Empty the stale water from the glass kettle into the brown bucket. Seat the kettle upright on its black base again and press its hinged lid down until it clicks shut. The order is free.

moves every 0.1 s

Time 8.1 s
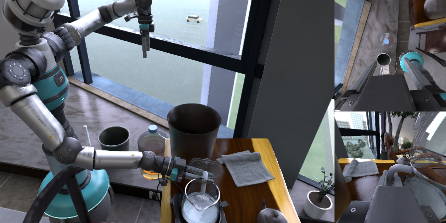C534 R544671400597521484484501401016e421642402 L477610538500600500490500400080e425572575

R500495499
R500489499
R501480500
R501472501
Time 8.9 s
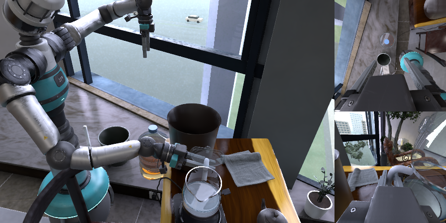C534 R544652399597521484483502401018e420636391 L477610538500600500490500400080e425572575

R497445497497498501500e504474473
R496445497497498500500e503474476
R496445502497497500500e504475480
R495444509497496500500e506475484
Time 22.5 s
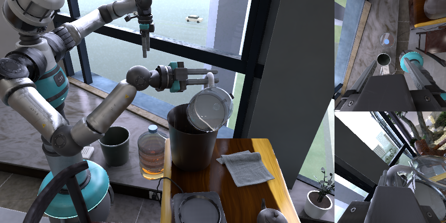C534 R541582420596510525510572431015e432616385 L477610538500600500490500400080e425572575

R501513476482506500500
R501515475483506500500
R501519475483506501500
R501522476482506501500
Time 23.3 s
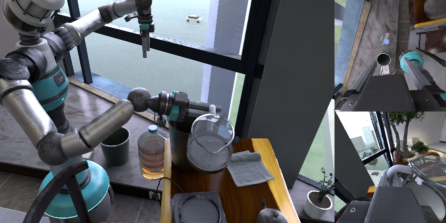C534 R543604400598519499494527404015e425618378 L477610538500600500490500400080e425573575

R501548491486505502500
R501550497488504502500
R501551501489504502500
R501551503491504502500
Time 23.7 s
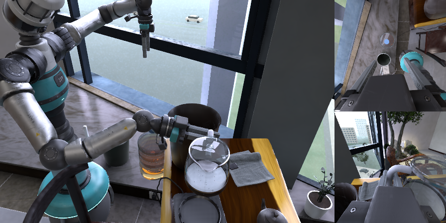C534 R544626398597520489487509401015e422628383 L477610538500600500490500400080e425572575

R501551503492503502500e496519518
R501550502493502502500e497517518
R500549502e497518520
R500547502498501501500e497517523
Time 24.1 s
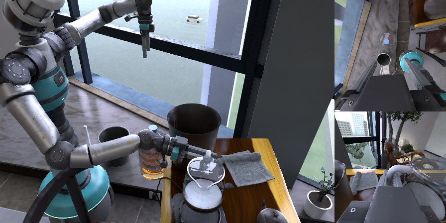C534 R544649399597521485484501401015e420637392 L477610538500600500490500400080e425572575

R500540501e499514522
R499533501498501500500e500511519
R499523500
R499513500
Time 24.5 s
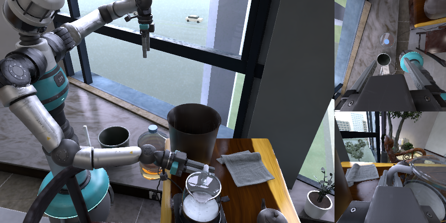C534 R544664400597520484484501401015e420642400 L477610538500600500490500400080e425572575

R500505500
hold
hold
hold
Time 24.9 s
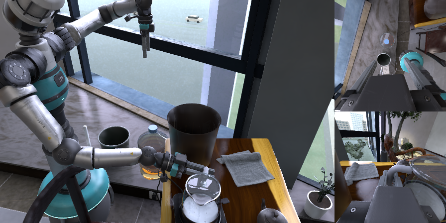C534 R544666400597521484483501401015e420642402 L477610538500600500490500400080e425572575

hold
hold
R499499500498500501500
hold
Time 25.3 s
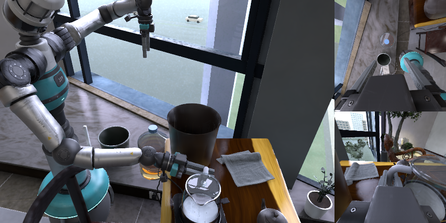C534 R544666400596521484483500401015e420642401 L477610538500600500490500400080e425572575

R500498500498500500500
hold
hold
hold
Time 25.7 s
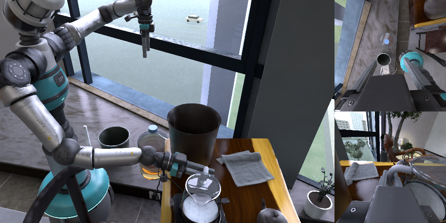C534 R544666400596521484483500401015e420642401 L477610538500600500490500400080e425572575

hold
hold
hold
hold
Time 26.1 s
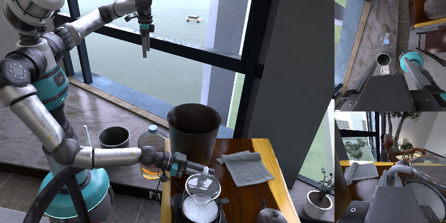C534 R544666400596521484483500401015e420642401 L477610538500600500490500400080e425572575

hold
hold
hold
hold
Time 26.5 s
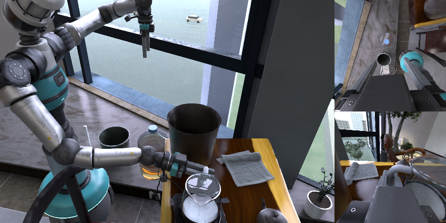C534 R544666400596521484483500401015e420642401 L477610538500600500490500400080e425572575

hold
hold
hold
hold
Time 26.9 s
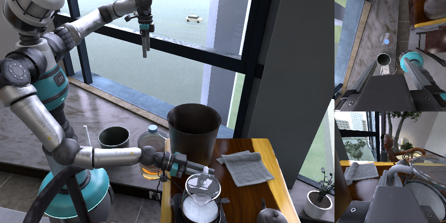C534 R544666400596521484483500401015e420642401 L477610538500600500490500400080e425572575

hold
hold
hold
hold
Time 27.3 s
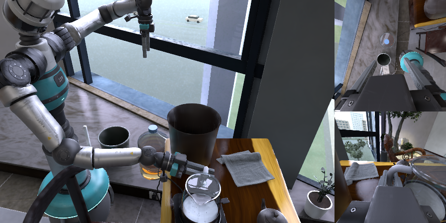C534 R544666400596521484483500401015e420642401 L477610538500600500490500400080e425572575

hold
hold
hold
hold
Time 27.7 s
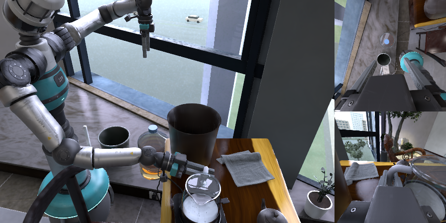C534 R544666400596521484483500401015e420642401 L477610538500600500490500400080e425572575

hold
hold
hold
hold
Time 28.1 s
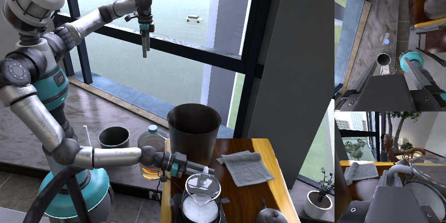C534 R544666400596521484483500401015e420642401 L477610538500600500490500400080e425572575

hold
hold
hold
hold
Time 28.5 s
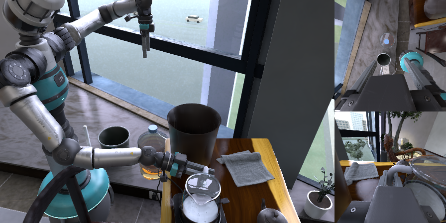C534 R544666400596521484483500401015e420642401 L477610538500600500490500400080e425572575

hold
hold
hold
hold
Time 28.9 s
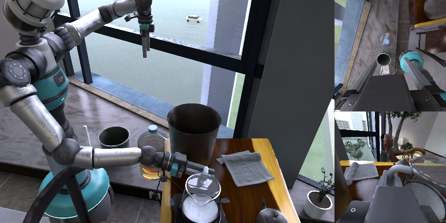C534 R544666400596521484483500401015e420642401 L477610538500600500490500400080e425572575

R500503500
R500506501
R500508501
R500508499
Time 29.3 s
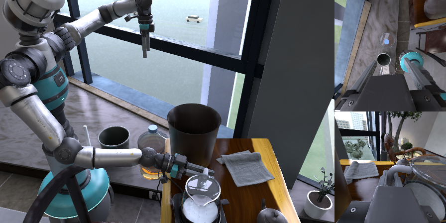C534 R544668400596521484483500401015e420643403 L477610538500600500490500400080e425572575

R500508500
R499508500500500500518
R500505501
hold
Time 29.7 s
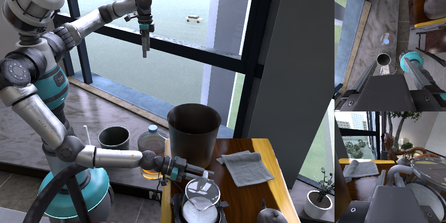C534 R544671400597520484484500401030e420644406 L477610538500600500490500400080e425572575

hold
R499501499
hold
hold
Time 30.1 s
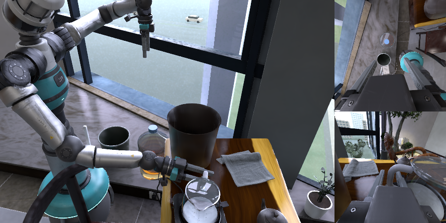C534 R544671400597521484484500401033e420644406 L477610538500600500490500400080e425572575

hold
hold
hold
hold
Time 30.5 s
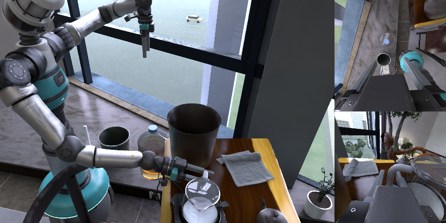C534 R544672400597521484484500401033e420644406 L477610538500600500490500400080e425572575

R495499501
R489497502
R482495503
R477493505500500501500
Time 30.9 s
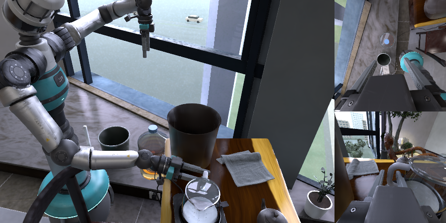C534 R540670400596521484484500401033e415646402 L477610538500600500490500400080e425572575

R471490507500500502500
R469484506501500504488
R474473500502500509500
R482464494503500514482e502470456
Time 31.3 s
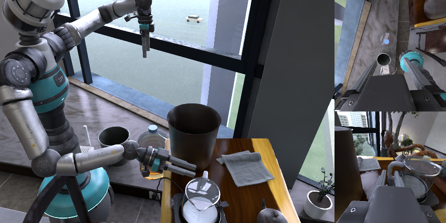C534 R527663401595528484483500401021e406645390 L477610538500600500490500400080e425572575

R490462489503499517500
R496463484503499519487
R501467478503500519500
R504474474504500519500
